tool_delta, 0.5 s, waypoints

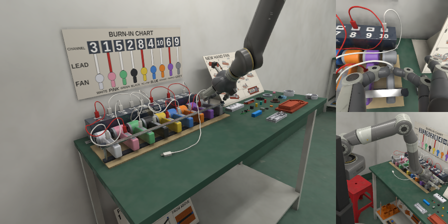R 181 255 909, -39 66 64, 83 -5 55, 5, tips 0 -16 157, 30 94 176, 0 12 161, -30 95 177. Base. Camera 341, -2 33 94, 100 7 0

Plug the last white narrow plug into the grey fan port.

R493499507500499500495t500511494i500500500m500482490r500499500 B500500500
